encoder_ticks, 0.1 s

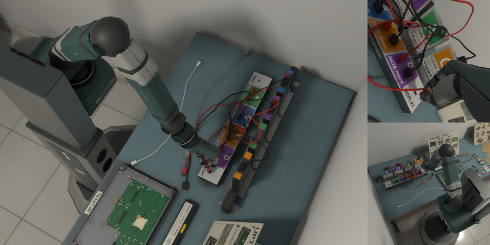R joints 93 40 122 -23 -26, 27 -516 81, -27 -10 -96, 29 -96 2, 0, tips 15 38 124, 16 57 125, 7 46 63. Torso joints 686. Base. Camera -406 -781 1431, 35 28 -89, 49 -87 -7
3112,2498,3438,1790,1751,0,15,38,124,16,57,125,7,46,63,686,0,0,2048

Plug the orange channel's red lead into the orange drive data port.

3109,2499,3452,1755,1709,0,15,48,121,17,47,122,7,46,63,686,0,0,2048
